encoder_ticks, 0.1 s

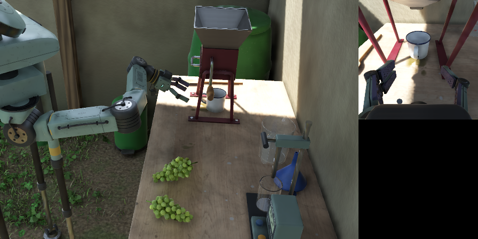R joints -42 99 -88 100 -141 93 -88, 336 673 74, 56 66 -50, 76 -65 -1, 103. Torso joints 591. Camera 1423 -375 927, -61 57 -55, 66 75 3
1565,3170,1052,3189,441,3110,1041,103,591

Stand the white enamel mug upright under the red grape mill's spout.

1563,3177,1059,3206,452,3132,1050,103,591
